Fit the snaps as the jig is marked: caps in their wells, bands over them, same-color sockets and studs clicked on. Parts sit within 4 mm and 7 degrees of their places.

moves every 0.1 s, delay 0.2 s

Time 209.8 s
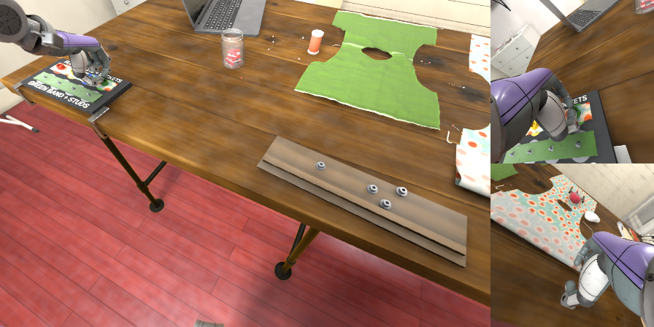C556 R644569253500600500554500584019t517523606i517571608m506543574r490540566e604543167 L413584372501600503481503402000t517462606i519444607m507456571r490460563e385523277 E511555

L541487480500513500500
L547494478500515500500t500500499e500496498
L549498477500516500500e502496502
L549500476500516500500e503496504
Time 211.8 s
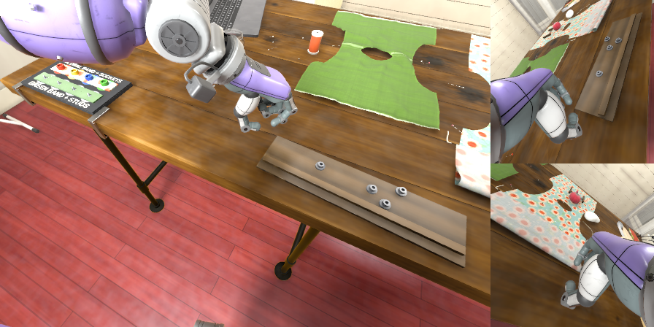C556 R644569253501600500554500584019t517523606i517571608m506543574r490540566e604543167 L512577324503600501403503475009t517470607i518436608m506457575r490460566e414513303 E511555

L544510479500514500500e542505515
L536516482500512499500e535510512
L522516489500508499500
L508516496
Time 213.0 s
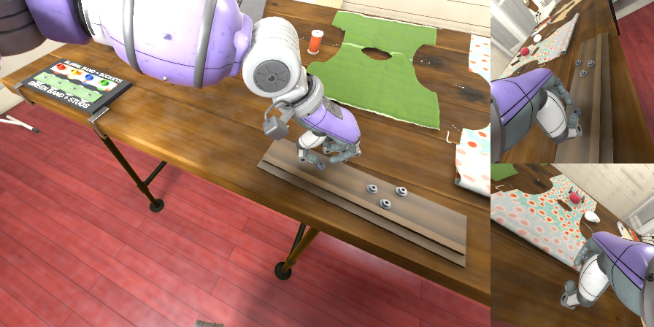C556 R644569253500600500554500584019t517523606i517571608m506543574r490540566e603543167 L536586312503600500400503502009t517470607i518436608m506457575r490460566e439518313 E511555

L500507500
L501505500
L500503500
hold
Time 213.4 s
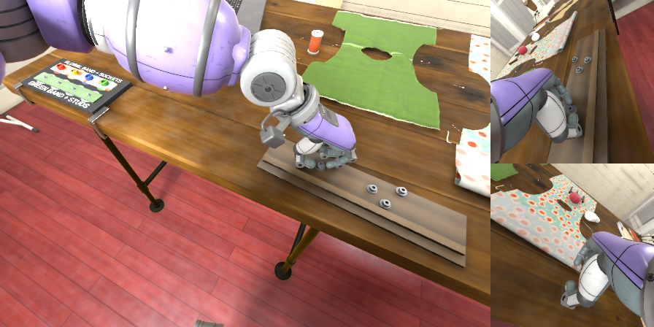C556 R644569253500600500554500584019t517523606i517571608m506543574r490540566e604543167 L535589312503600500400503502009t517470607i518436608m506457575r490460566e438520313 E511555

Lt500497500i500503500
Lt500495500i500505500
L500501500i500505500
Li500505500
Lt500501499i500502499m500500499
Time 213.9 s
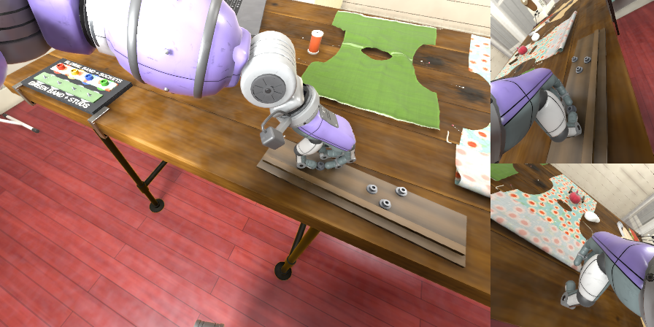C556 R644569253500600500554500584019t517523606i517571608m506543574r490540566e604543167 L535589312504600500400504502004t517467606i518439608m506457575r490460566e439520313 E511555

Lt501499498i501503498m500500497r500500497
hold
L500500500t501497499i501503499m500500497r500500497
L500497500m500500497r500500497
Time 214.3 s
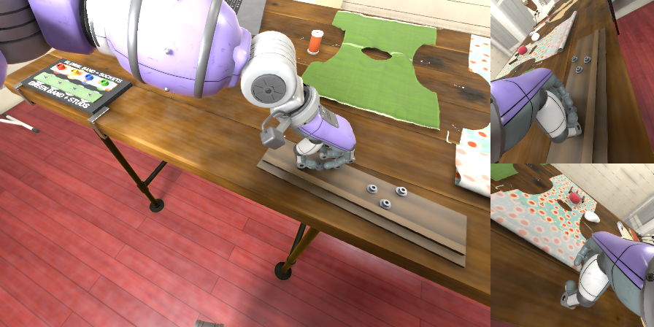C556 R644569253500600500554500584019t517523606i517571608m506543574r490540566e603543167 L535589312503600500400503502005t517468606i518440608m506457573r490460564e439520313 E511555

L500491500m500500497
L498485501m500500497r500499497
L488479505500497500500
Re500501500 L476475509500493500500e474482492
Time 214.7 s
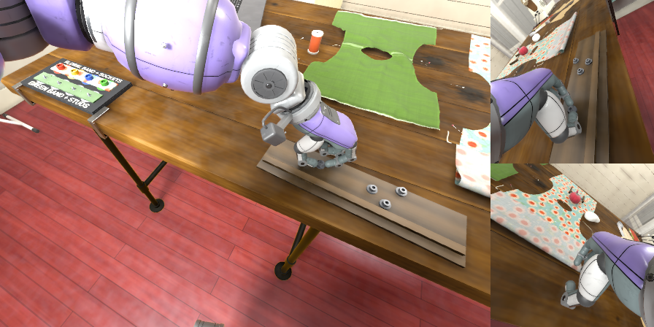C556 R644569253500600500554500584019t517523606i517571608m506543574r490540566e603543167 L535587312503600500400503502004t518467606i519440608m506456569r490459561e438519313 E511555

L464478514500489500500m500499498e462483487
L456487518500487500500e456493484
L452495520500486500500e455497481
L451498520500486500500
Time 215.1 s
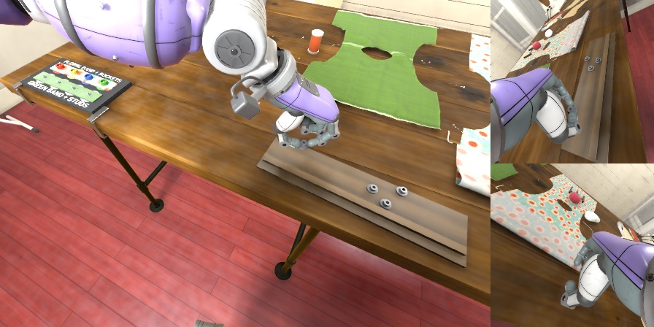C556 R644569252500600500554500584019t517523606i517571608m506543574r490540566e603543167 L523577317504600501401504489005t518467606i519440608m506456566r490459559e428513310 E511555

L452500519500486500500
L453500519500486501500
L451500521500486501500
L450500520500486500500e469505473
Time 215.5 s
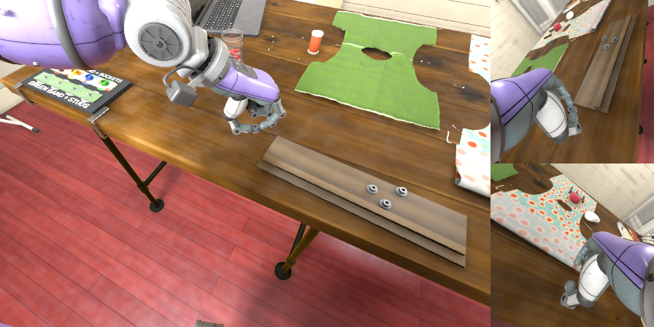C556 R644569253500600500554500584019t517523606i517571608m506543574r490540566e604543167 L502577325504600502405504469005t518467606i519440608m506455566r490459559e409514301 E511555

L451500520500485500500e471503472
L451500520500485501500
L451501520499486501500
L451500520500486500500
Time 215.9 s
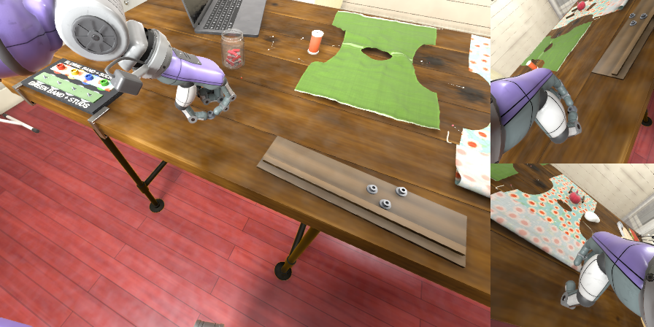C556 R644569253500600500554500584019t517523606i517571608m506543574r490540566e604543167 L484577333504600502413505451005t518467606i519440608m506455566r490459559e394516289 E511555

L452500520500486501500
L452500519500486501500
L452500520500486500500
L451500520500485500500
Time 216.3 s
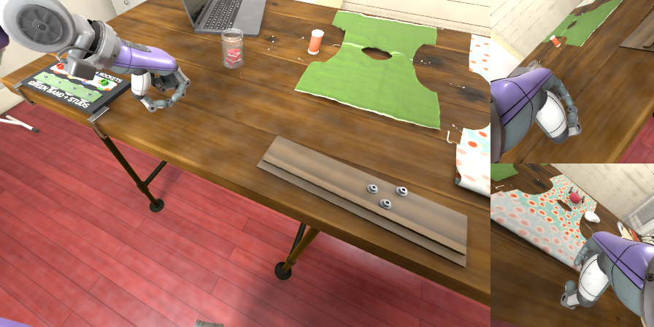C556 R644569253500600500554500584019t517523606i517571608m506543574r490540566e604543167 L460576343503600502427504432005t518467606i519440608m506455566r490459559e385521278 E511555

L452500520500486501500
L452500520500486501500e495502489
L452500520501486500500e496501491
L452500520501486500500e497501493
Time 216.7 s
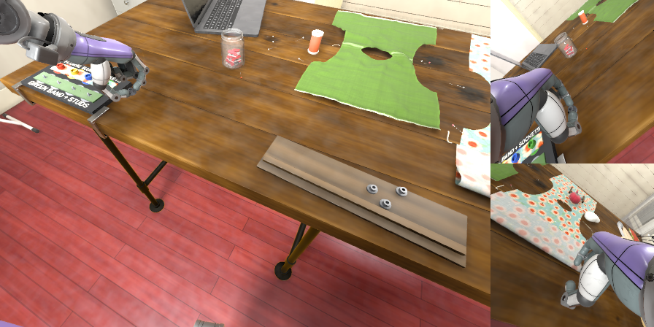C556 R644569253500600500554500584019t517523606i517571608m506543574r490540566e604543167 L441577350502600503441503419005t518467606i519440608m506455566r490459559e381524270 E511555

L451500519500485501500e498501496
L452500519500485501500e500500500
L451500521500485501500e501500502
L451500521500486500500e503499506
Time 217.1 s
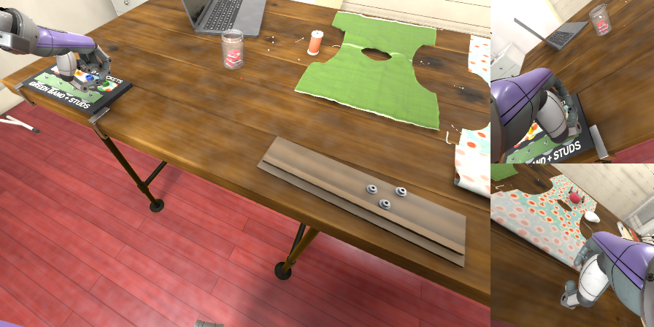C556 R644570253500600500554500584019t517523606i517571608m506543574r490540566e603543167 L417577360502600503463503407005t518467606i519440608m506455566r490459559e380525267 E511555

L451500520500486500500e504498508
L451500520501486501500e505497510
L453501520501486501500e506497514
L454503519500486501500e508498517
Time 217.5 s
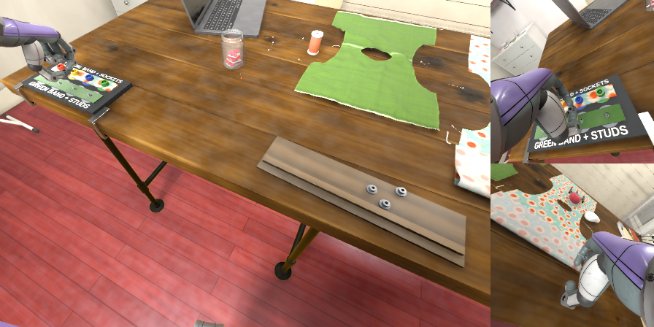C556 R644570253500600500554500584019t517523606i517571608m506543574r490540566e603543167 L395577369501600503484503401005t518467606i519440608m506455566r490459559e381524270 E511555

L458506517500487501500e510499519
L466508514501490501500e510501518
L479509509501494501500e507501513
L490509505500497501500
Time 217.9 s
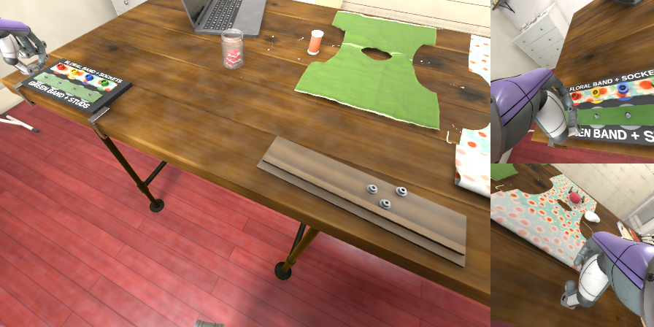C556 R644569253500600500554500584019t517523606i517571608m506543574r490540566e603543167 L376578376500600504503504400005t518467606i519440608m506455566r490459559e385523277 E511555

L496506502
L499503501500499500500
L500500500
hold
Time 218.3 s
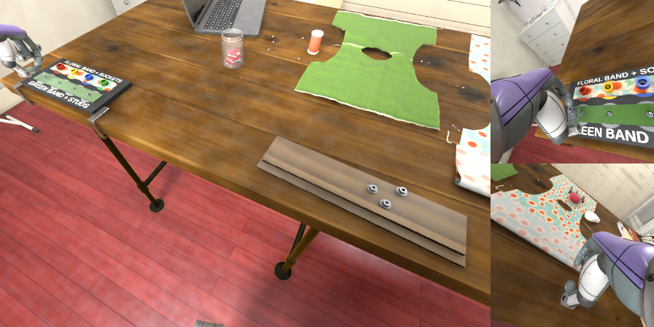C556 R644569253500600500554500584019t517523606i517571608m506543574r490540566e603543167 L371582378499600503507503400005t518467606i519440608m506455566r490459559e387523281 E511555

L501500500
L503503500
L505506500
L504507500
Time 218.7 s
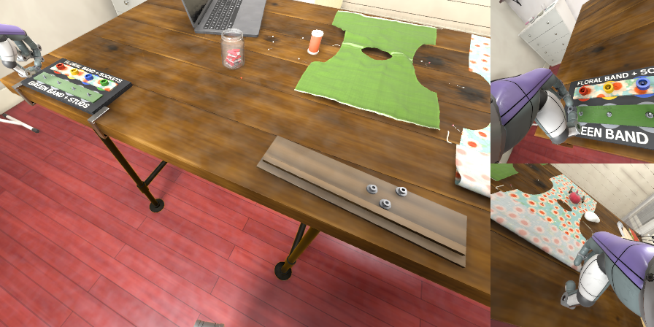C556 R644569253500600500554500584019t517523606i517571608m506543574r490540566e604543167 L372582378499600504508504400005t518467606i519440608m506455566r490459559e387524281 E511555

L501507500
L500506500
L500505500
L500504500
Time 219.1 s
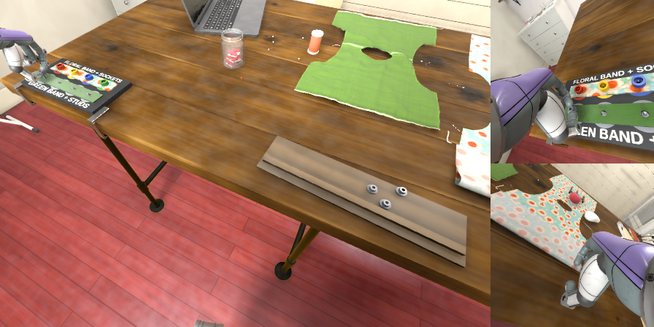C556 R644569253500600500554500584019t517523606i517571608m506543574r490540566e604543167 L373584378499600504508504400005t518467606i519440608m506455566r490459559e387524281 E511555

L500503500t500498499i500502499
L500502500t500499500i500501500
Lt500501500i500499500
Lt500502500i500498500
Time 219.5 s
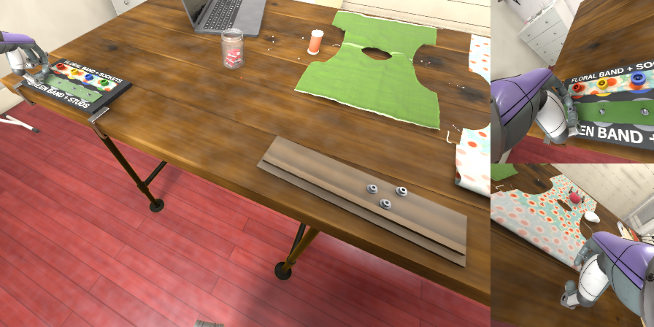C556 R644569253500600500554500584019t517523606i517571608m506543574r490540566e604543167 L373586378499600504508504400005t518467606i519440608m506455566r490459559e387525281 E511555

Lt500503500i500497500
Lt500502500i500497500m500501503r500501503
Li499498500m500501505r500501505
Lm500500506r500501505
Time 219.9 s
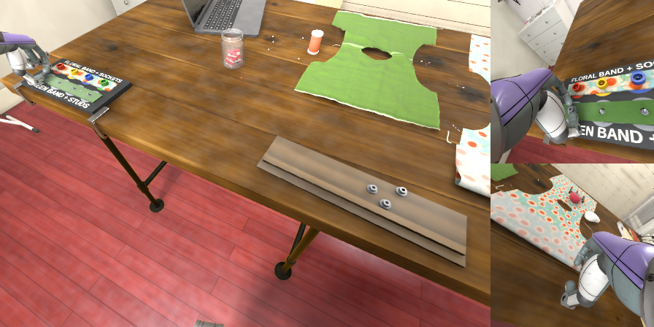C556 R644569253500600500554500584019t517523606i517571608m506543574r490540566e604543167 L373586378499600504508504400008t518470606i519438608m506455566r490459559e387525281 E511555

L500499500m500500505
L499494500r500500502
L499489500m500500502
L499492500
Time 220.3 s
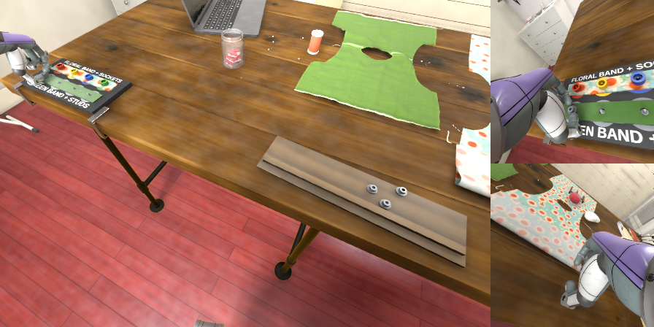C556 R644569253500600500554500584019t517523606i517571608m506543574r490540566e604543167 L373586378499600504508504400009t518470606i518436608m506456573r490460565e387525281 E511555

hold
hold
Lt499497500i500503500
Lt500495500i501505500
Li501505500
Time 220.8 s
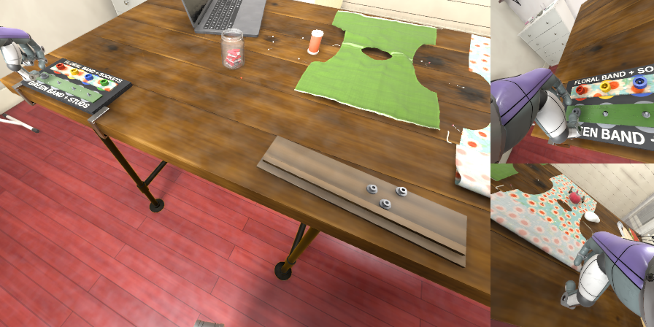C556 R644569253500600500554500584019t517523606i517571608m506543574r490540566e604543167 L373583378500600504508504400009t518470606i518436608m506456574r490460566e387524280 E511555

Lt500497500i501506500
Li500505500
Lt500499500i500506500
Lt500498500i501506499
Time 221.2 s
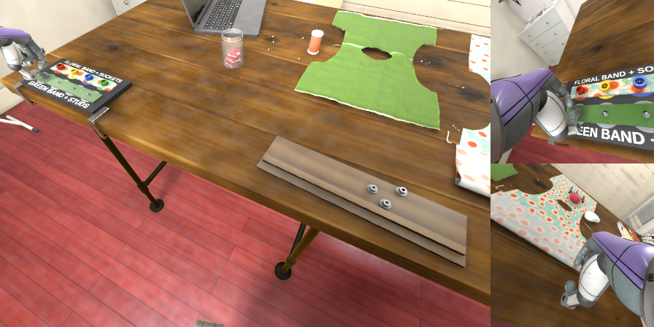C556 R644569253500600500554500584019t517523606i517571608m506543574r490540566e604543167 L373583378499600504508504400001t518465606i519443608m506456574r490460566e387524280 E511555

Lt500497500
L500501500t500497500
L500503500t500496500
L500506500t500496500
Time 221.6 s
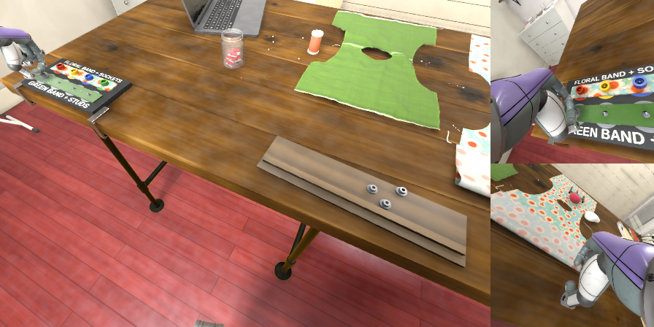C556 R644569253500600500554500584019t517523606i517571608m506543574r490540566e604543167 L373583378499600504508504400000t518463607i520449608m506456574r490460566e387524280 E511555

L500508500t500495500
L499509499t500499499i500502499
L499512499t500498498i500504498m500500497r500500497
L499515499
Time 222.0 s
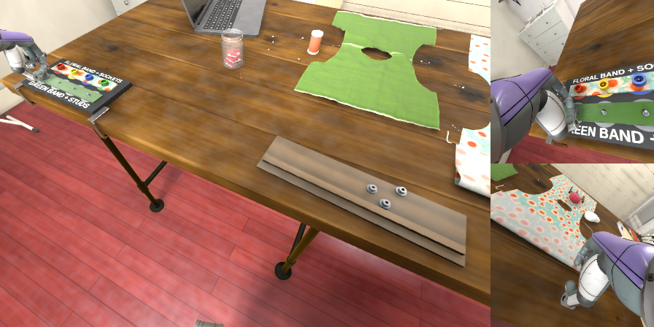C555 R644569253500600500554500584019t517523606i517571608m506543574r490540566e603543167 L373585378500600504508504400000t517460607i520448608m506456574r490460566e387525281 E511555

L499515498m500500497r500500497
Lm500500497r500500497
Lt501497501m500500497
Li500503501m500500497r500499498
L499512498
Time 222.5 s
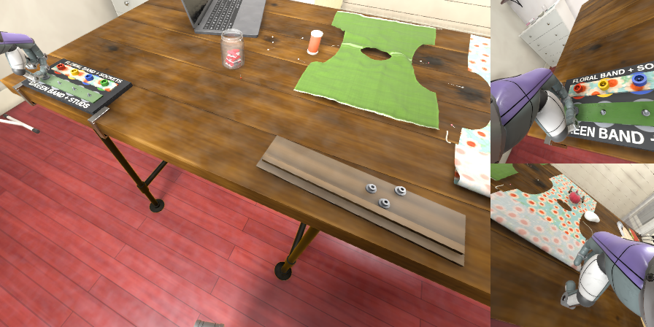C555 R644569253500600500554500584019t517523606i517571608m506543574r490540566e603543167 L372586379500600505508505400000t517461604i520449605m506456571r490460562e387526281 E511555

L499506499t501499501i500500501m500501500r500500501
L500498501t500502502i499496502m500500502r500501504
L500492501t500509502i498488502r500501505
L503486500500501500500t500510502i498488501m500500502r500500504
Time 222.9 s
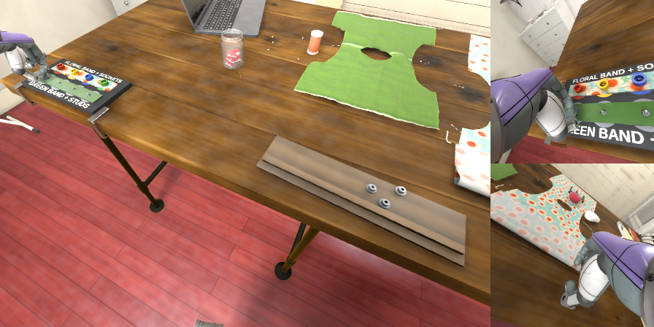C555 R644569253500600500554500584019t517523606i517571608m506543574r490540566e603543167 L373585379500600504508504400000t517460605i519449606m506456568r490459560e387525281 E511555

L515482493500505500500m500500502
L528482488500509500500t501503500m500500502r500500501
L538488483500512500500m500500502
L545493481500514500500t500500499m500500502
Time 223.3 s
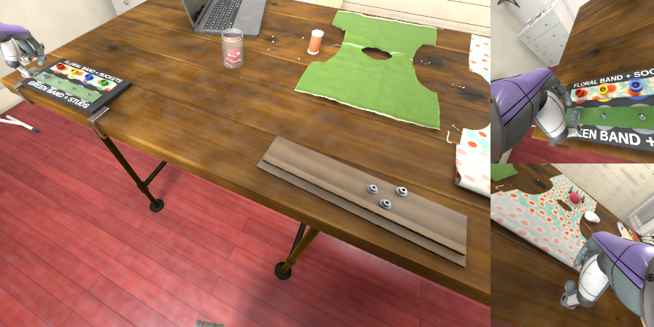C556 R644569253500600500554500584019t517523606i517571608m506543574r490540566e604543167 L376580377500600504505504400008t517470607i518437607m507456570r490460565e386524279 E511555

Re500501500 L549497480500515500500m500500502e492499483
L549499479500515499500m500500502
L548500479499515499500
L548501479499515499500
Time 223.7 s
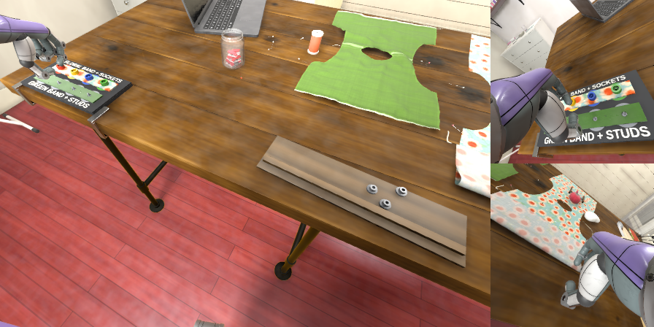C556 R644569253500600500554500584019t517523606i517571608m506543574r490540566e604543167 L394576370499600504485504401009t518470606i518436607m507457573r490460566e381523270 E511555

L549501479499515499500
L549501479499515500500
L548500480500515500500
L548500480500515499500
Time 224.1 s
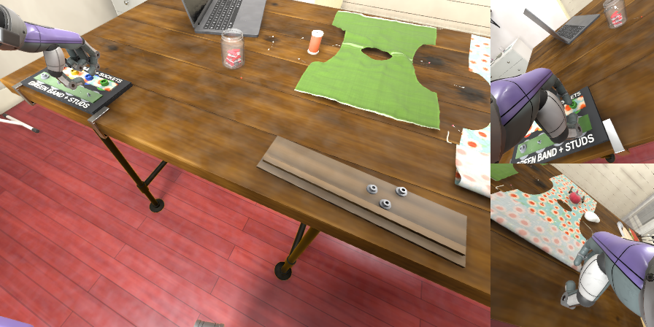C556 R644569253500600500554500584019t517523606i517571608m506543574r490540566e604543167 L415577360501600504463504407009t517470606i518436607m507457574r490460566e380524267 E511555

L548500480499515499500e503495507
Re500498499 L548500480499515499500e505493510
L548501480500515499500e506494512
L548500479500515500500e508495515
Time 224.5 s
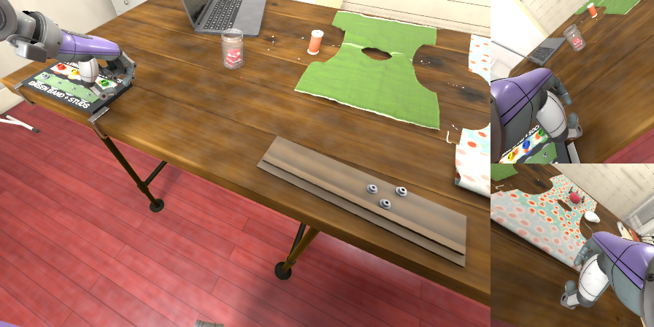C556 R644570253500600500554500584019t517523606i517571608m506543574r490540566e604544167 L436577352501600503443504418009t517470606i518436607m507457574r490460566e380524269 E511555

L547500480500515500500e510493517
L549501479500515499500
L548500479499515499500
L548500479499515500500
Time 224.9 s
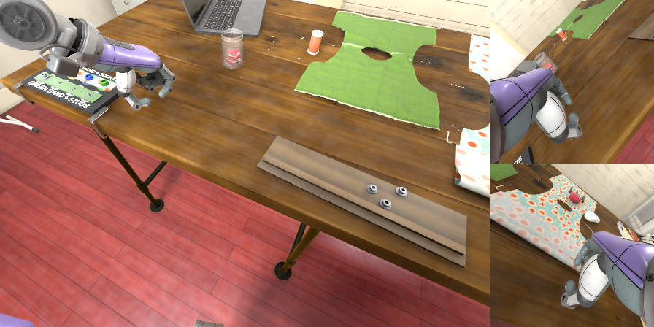C556 R644569253500600500554500584019t517523606i517571608m506543574r490540566e604543167 L457577343502600503426504432009t517470606i518436607m507457574r490460566e384521275 E511555

L549500480500515500500e522490527
L549500480500515499500e523489526
L548500480500515499500
L546500480500514500500
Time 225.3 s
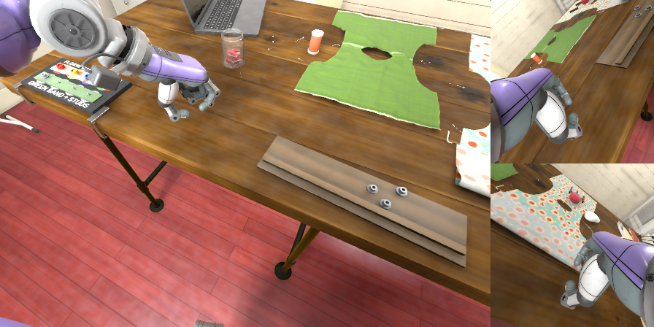C556 R644569253501600500554500584019t517523606i517571608m506543574r490540566e604543167 L478577334503600502413503451009t517470606i518436607m507457574r490460566e392517286 E511555

L548499479500514500500
L549500479500515499500e537492526
L548500480500515499500
L548500480500515500500
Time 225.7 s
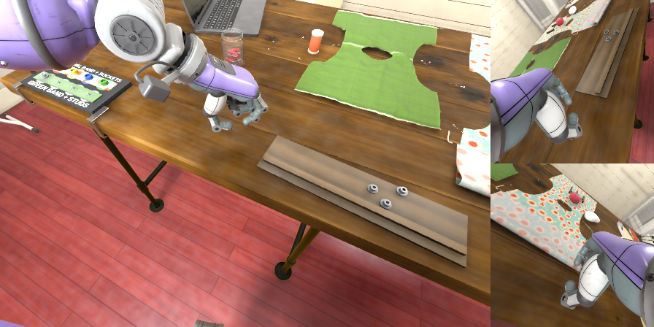C556 R644569252501600500554500584019t517523606i517571608m506543574r490540566e604543167 L500576325503600501404503471009t517470606i518436608m507457574r490460566e405514298 E511555

L548501479500515500500
L548500479500515499500e546502518
L548500480500515499500e547502515
Re500503501 L548500480500515499500e548504511
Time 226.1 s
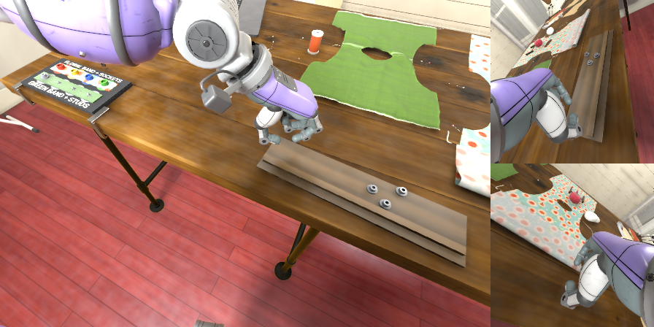C556 R644569253501600500554500584019t517523606i517571608m506543574r490540566e604543167 L521577316503600501400503494009t517470606i518436608m507457574r490460566e423513308 E511555

L548503480500514500500e549509510
L546504480500514500500e548512506
L542510482500513499500e545514503
L533515486500510499500
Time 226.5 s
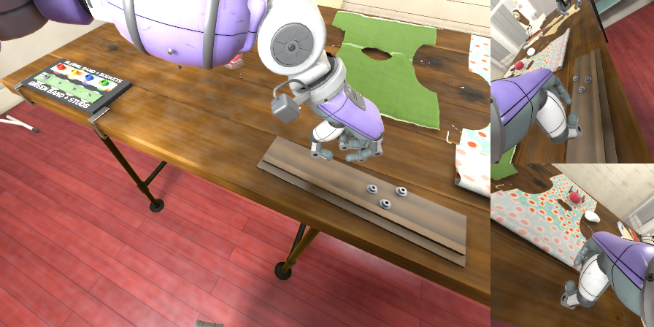C556 R644569252500600500554500584019t517523606i517571608m506543574r490540566e603543167 L542577307503600500401503516009t517470606i518436608m507457574r490460566e444515313 E511555

L520517491500506499500
L508515496
L501509500500501500500
L500503501
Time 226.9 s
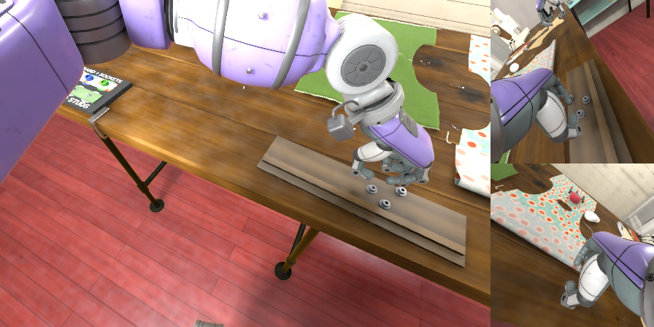C556 R644569253500600500554500584019t517523606i517571608m506543574r490540566e603543167 L556582301503600499405504531009t517470606i518436608m507457574r490460566e460521314 E511555

hold
hold
L498502498500499500500
L497505497
